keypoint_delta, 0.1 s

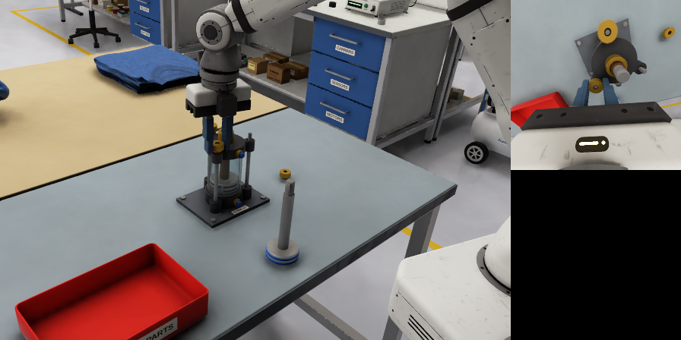R -44 450 871, 0 100 0, 88 0 47, 25. Camera 611, 3 50 87, 100 -7 0

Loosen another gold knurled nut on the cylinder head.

R500499500529500504470500496
